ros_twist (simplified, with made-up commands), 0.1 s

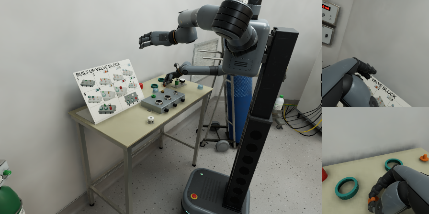R 582 -314 873, 32 54 -77, 73 -67 -17, 0, tips 16 35 123, 24 55 125, 6 44 69, -13 41 61. L 489 166 1289, 62 -62 -48, -74 -66 -11, 96, tips 17 13 122, 29 -106 123, 6 -107 125, -18 -107 121. Base. Camera 31 1163 1493, 32 -82 -47, -92 -39 5

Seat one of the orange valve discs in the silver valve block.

right_twist: {linear: {x: 0.001, y: 0.001, z: 0.027}, angular: {x: 0.00, y: 0.00, z: 0.00}}
right_gripper: {position: 0.000}
right_thumb: {thumb_x: 0.000, thumb_y: 0.000, thumb_z: 0.000}
right_index: {index_x: 0.000, index_y: 0.000, index_z: 0.000}
right_middle: {middle_x: 0.000, middle_y: 0.000, middle_z: 0.000}
right_ring: {ring_x: 0.000, ring_y: 0.000, ring_z: 0.000}
left_twist: {linear: {x: 0.000, y: 0.000, z: 0.000}, angular: {x: 0.00, y: 0.00, z: 0.00}}
left_gripper: {position: 0.096}
left_thumb: {thumb_x: 0.000, thumb_y: 0.000, thumb_z: 0.000}
left_index: {index_x: 0.000, index_y: 0.000, index_z: 0.000}
left_middle: {middle_x: 0.000, middle_y: 0.000, middle_z: 0.000}
left_ring: {ring_x: 0.000, ring_y: 0.000, ring_z: 0.000}
cmd_vel: {linear: {x: 0.000, y: 0.000}, angular: {z: 0.00}}
